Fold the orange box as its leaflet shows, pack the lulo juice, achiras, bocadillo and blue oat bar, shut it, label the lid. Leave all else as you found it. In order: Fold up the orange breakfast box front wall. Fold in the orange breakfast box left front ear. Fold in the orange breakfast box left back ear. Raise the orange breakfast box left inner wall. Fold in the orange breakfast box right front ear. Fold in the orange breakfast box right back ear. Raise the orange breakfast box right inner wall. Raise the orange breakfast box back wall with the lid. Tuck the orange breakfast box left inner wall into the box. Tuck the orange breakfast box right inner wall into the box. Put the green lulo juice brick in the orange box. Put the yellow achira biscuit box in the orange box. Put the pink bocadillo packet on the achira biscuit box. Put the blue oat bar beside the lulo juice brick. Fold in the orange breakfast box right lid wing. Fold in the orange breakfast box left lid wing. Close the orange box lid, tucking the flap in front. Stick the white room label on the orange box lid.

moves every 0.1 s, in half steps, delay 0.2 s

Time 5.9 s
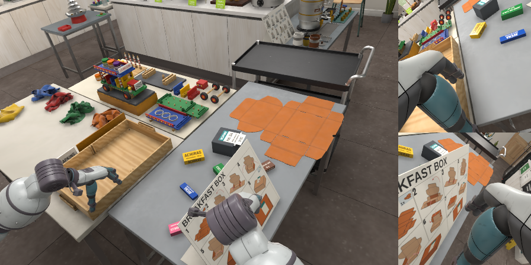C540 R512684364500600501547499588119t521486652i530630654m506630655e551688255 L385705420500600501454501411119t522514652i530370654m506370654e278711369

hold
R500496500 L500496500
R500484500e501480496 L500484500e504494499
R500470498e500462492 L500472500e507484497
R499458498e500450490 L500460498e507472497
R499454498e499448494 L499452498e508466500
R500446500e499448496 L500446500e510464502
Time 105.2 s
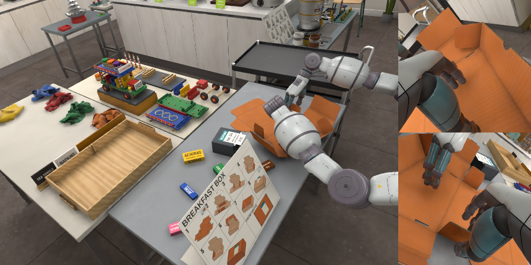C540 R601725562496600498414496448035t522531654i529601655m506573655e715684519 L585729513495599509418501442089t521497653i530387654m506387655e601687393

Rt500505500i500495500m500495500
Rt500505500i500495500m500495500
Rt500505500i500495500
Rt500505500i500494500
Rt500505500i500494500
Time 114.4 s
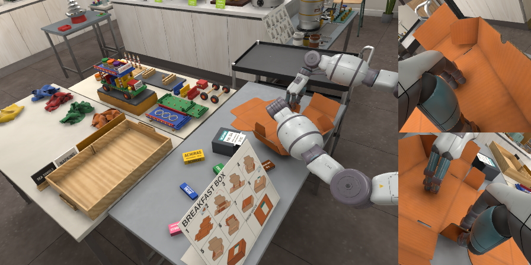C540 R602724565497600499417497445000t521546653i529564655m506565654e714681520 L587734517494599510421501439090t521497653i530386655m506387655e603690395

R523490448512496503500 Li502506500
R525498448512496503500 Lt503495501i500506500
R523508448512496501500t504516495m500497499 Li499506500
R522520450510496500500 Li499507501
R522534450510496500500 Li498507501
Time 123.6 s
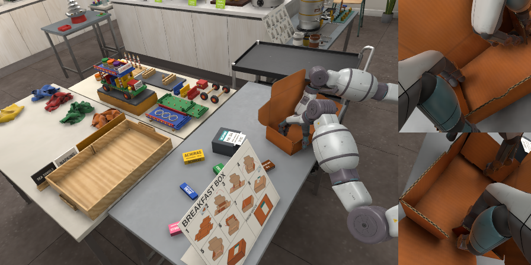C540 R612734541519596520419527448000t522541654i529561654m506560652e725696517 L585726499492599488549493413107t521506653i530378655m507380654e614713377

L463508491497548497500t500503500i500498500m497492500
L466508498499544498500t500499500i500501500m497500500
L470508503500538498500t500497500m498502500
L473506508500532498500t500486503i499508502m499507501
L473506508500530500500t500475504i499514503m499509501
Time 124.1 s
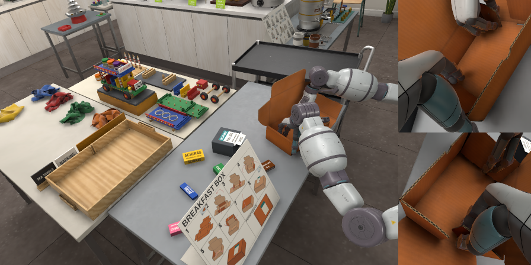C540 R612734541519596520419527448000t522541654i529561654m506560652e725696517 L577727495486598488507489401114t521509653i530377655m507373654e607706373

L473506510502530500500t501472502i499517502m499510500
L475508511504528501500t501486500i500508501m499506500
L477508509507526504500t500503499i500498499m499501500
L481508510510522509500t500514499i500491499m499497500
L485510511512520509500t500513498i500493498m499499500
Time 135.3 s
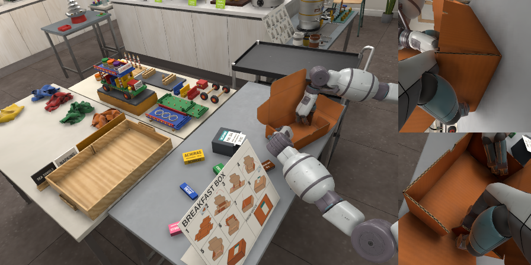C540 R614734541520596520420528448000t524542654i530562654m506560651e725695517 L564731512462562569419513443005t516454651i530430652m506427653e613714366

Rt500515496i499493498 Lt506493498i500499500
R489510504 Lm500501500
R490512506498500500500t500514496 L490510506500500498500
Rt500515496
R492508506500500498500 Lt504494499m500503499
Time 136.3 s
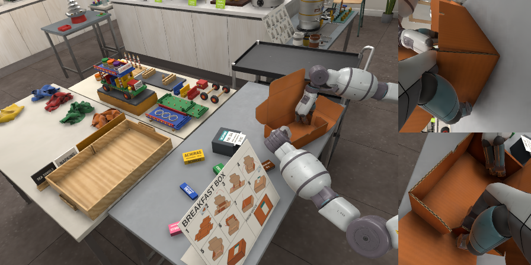C540 R613733542520596520419528448000t523542654i529562654m506561652e725695517 L562732512462565566417508444007t521455652i529428652m506427654e611712367

R504502493t500513496i500494497m500501500 L516550502530504505500t499495499m500501500
R499506498503498497500 L512556501523504506500t499498499m500499500
L506556501520504509500t500498499i500499500
R491508504 Lt500498499m500498500
Lt499498499i500498500m500498500
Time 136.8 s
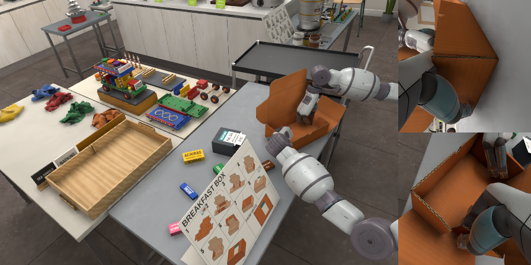C540 R615733540521595521420529447000t523542654i530563654m506562652e726695517 L564732513462561570416510446010t522459653i529428652m506428654e612713367

R493506503 Lt499499499i500498500m500498500
Lt499503499i500496500m500496500
Lt500510500i500490502m500491501
Lt500510501i500490502
Lm500494501
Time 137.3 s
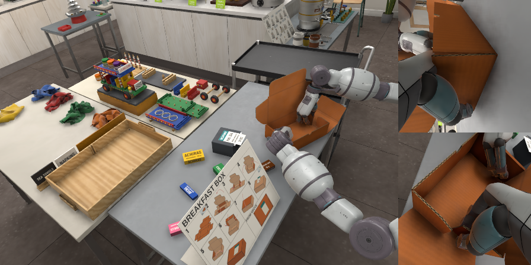C540 R614733540521595521420529447000t523542654i530563654m506562652e726695517 L563731513460560570415506447016t521460652i529424652m506423654e612713366

hold
hold
Li500500501
L510554500
L510552500
L508548500
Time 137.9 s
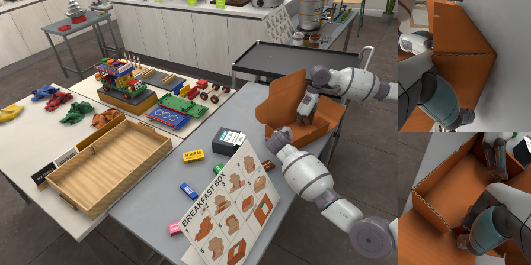C540 R614733540521595521420529447000t523542654i530563654m506562652e726695517 L563731513460560569416506447033t521469653i529415655m506416655e612713366

L508546500
hold
L508538500
L508526500
L506518499
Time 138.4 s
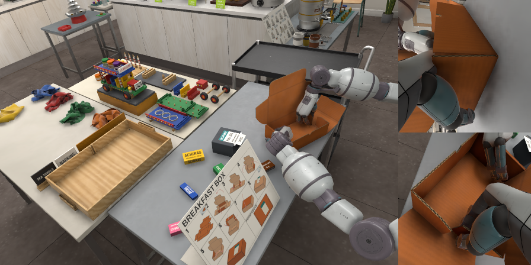C540 R614733541521595521420529447000t523542654i530563654m506562652e726695517 L564732513462561570416509446033t521469653i529415655m506416655e612714366

L506516499
hold
Rt501512497i500492497
hold
R498504500t500507498i500495498 L502514499
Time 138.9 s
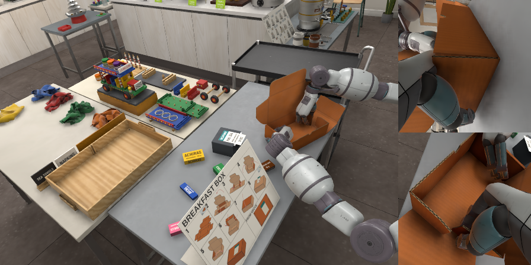C540 R614733541521595521420529447000t524542654i530563654m506562652e726695517 L564731513463559572417514446033t521469653i529415655m506416655e614715365

R498500500t500501500i499499500 L503500497
R498496500t499500500i499501500 L505480495507506506500t500502500i500498500m500498500
R498494500t499500500i500501500m500501500 L509460488489512504500
R502480499501502506500t500500499i500501500m500502500 L508444481474516498500
R510448494502504525500t500499500i500501500m500502500 L508440481468514495500t500503500i500497500m500497500
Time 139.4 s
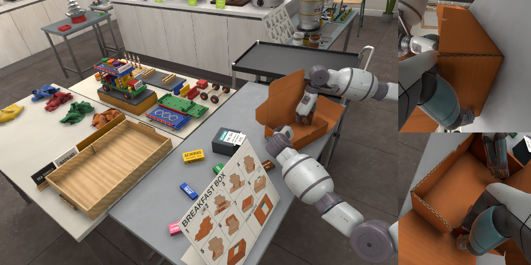C540 R613732541521595522421530447002t523540654i529564654m506562652e725695517 L565726512466560572414511450036t521470653i529414655m506414655e611713365

R516420492504506542500t500496499i500504499m500505500 L512440484467508490500t500501500i500498500m500498500
R517408488505508550500t499494499i500513500m500511501 L515438487470500489500t500504500i500496500m500495500
R517412490500512543500t499500500i500507501m500506502 L525442498470496487500t500501500i500499500m500499500
R514426493494518525500t499499500i500506501m500506502 L541454516468494486500t500504500i500496500m500496500
R515436499487526513500t499498500i500504500m500506501 L550468530470494487500
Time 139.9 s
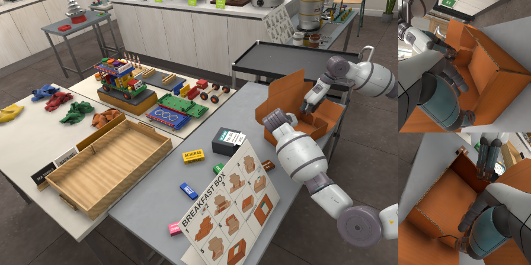C540 R615712538490596524411502454016t523536653i530574654m506572653e743702519 L570711507475581554413505452043t521474653i530410655m506410655e600698371

R524440504483536510500t499494500i500508500m500509501 L549486536476496490500t500503500
R535444508483546512500t499499500i500502500m500503500 L538496530485498494500
R543454510482552514500t500497500i500503500m500503500 L521498515
R549468510484556515500i500502500m500503500 L506498501498500500500
R551478512486556515500t500494500i500506500m500506500
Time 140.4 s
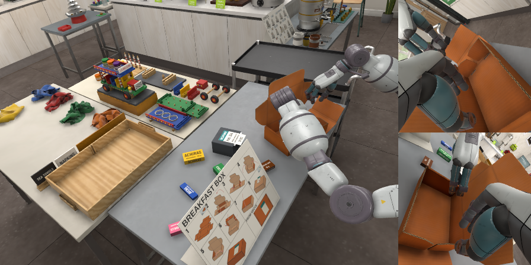C540 R623696539484598515402486489025t521534653i530579655m506579655e751705518 L581707514480590537414502448049t521477653i530407655m506407655e599691383

R552484516486554517500t500498500i500502500m500502500
R555492521486554517500t500496500i500504500m500504500e540546462 L500504502
R558498524486556517500m500502500
R561504527485556519500t500494500i500506500m500505500
R561508527487554520500t500497500i500502500m500502500
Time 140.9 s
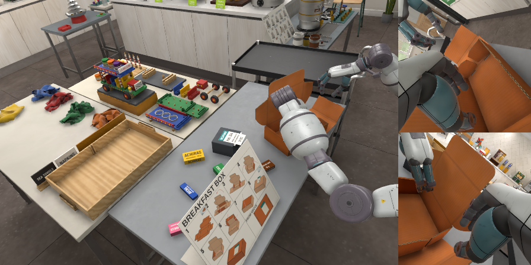C540 R637691543474596511414472542037t521528653i530585655m506586655e762716509 L581707514480591537414502448049t521477653i530407655m506407655e599691383

R561510527488554518500t500495500i500504500m500504500
R556510525488550516500t500498500i500502500
R544510523491540512500t500495500i500505500m500505500
R531508516494528509500t500493500i500507500m500507500
R515504508497514503500t500490500i500510500m500510500
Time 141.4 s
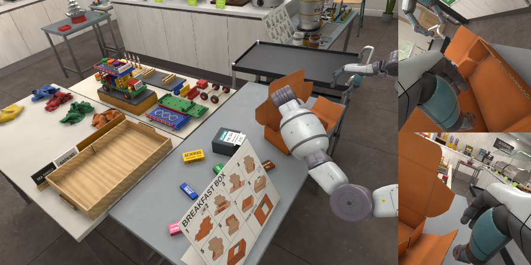C540 R652692550463592514448467578048t521522653i530591655m506591655e769728496 L581707514480591537414502448049t521477653i530407655m506407655e599691383

Rt500489500i500511500m500511500
hold
Rt500497500
Rt500501500
hold
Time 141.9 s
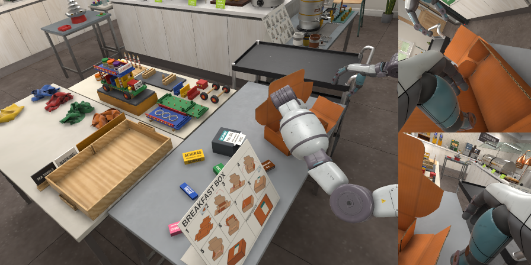C540 R654693551463591515453467582073t521511653i530604655m506604655e769729494 L581707514480591537414502448049t521477653i530407655m506407655e599691383

R502500499 L500498498
L503498497
R502500499
hold
R500500500
L500500500
R500508502 L500508500
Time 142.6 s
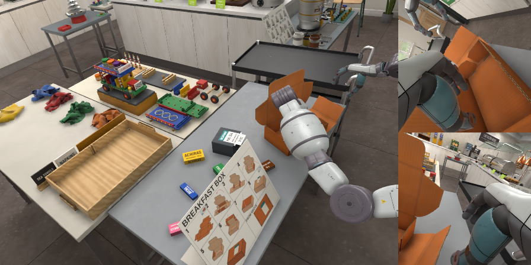C540 R655693551463592515453467582073t521511653i530604655m506604655e769729494 L581706513480591537414502448049t521477653i530407655m506407655e599691383

R500530510 L501532504499498498500
R500554516500498500500 L504564509497498497500e510516500
R501576515500496500500 L505594512494496499500
R500590510 L504604511494496499500
R501598504 L504594507497498497500
R493584496500494502500 L501570504498498500500
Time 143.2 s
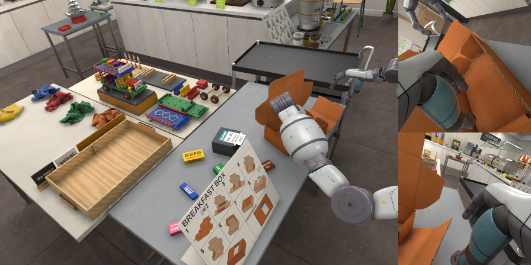C540 R655706554463592514451468581073t521511653i530604655m506604655e775733488 L582722515480592534416502446049t521477653i530407655m506407655e603696384

R472546481501480502500 L502556500
R453508473507470506500 L500544500
R445492473516470512500 L496544499i501498500
R440492474523474518500 Lt501500500
R440492474524476522500 Li502497501
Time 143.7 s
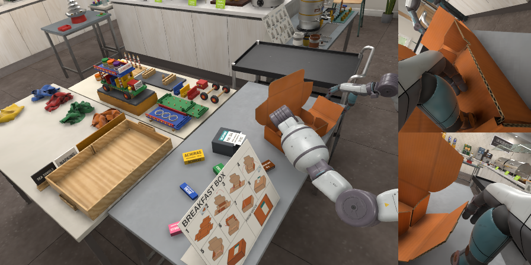C540 R648718550458590512440463571073t521511653i530604655m506604655e780734485 L583733516482592534416503446049t520477653i528409654m506407655e606700384

R440492474526478522500 L496542501t502500500i503497501
R439492473526478522500
R435494472525478518500 Lt503500501i503496502
R431496471523480507500 Lt503500501i504496502
R430502473519480496500t500502500i500498500m500498500
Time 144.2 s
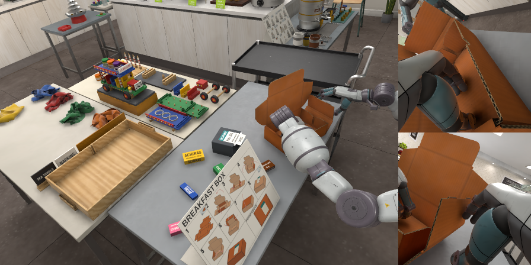C540 R632715542439577521437437546073t521511653i529604655m506604655e780735485 L583733516481592534416503445049t520477653i528409653m506407655e606700384

R441508480514478483500t500504500 Li504495502
R455512489508476473500t501500500i501500500m500500499
R468512497505474470500t500499500m500501500 Li504494502
R477516503503472468500t500498500 Li504494502
R478516505501472467500i500501500 Li504493502
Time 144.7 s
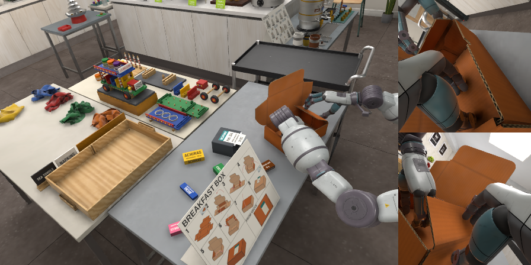C540 R618715536444580521423441522070t521513653i530603655m506603654e774723502 L583733516481592534416504445048t521477653i529409654m506407655e606700384

R478516505501472467500 Lt502501500
R480516506505474468500
R482518506511474472500 Li504492501
R480522506517476473500t500504500i500498500m500498500
R482524506521478474500t500509500i500494500m500496500 Li504491501
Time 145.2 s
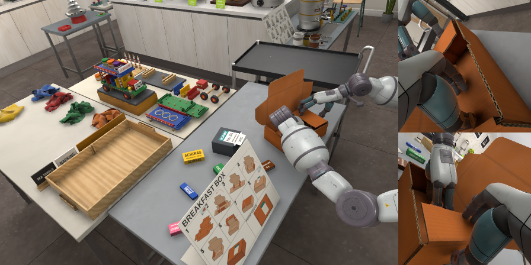C540 R614719535465593515406465498072t521512653i530605655m506604655e765705520 L583733516482592535416504445048t521477653i530409655m506407655e606700384

R486522507523482479500t501515499i500490500m500494499
R490522508526486486500t500507500i500495500m500498500
R492522508527490490500i500496500m500496500 Lt502502501i505491502
R494522509527490492500t500504499i500496499m500496500
R496518509522492493500m500496500
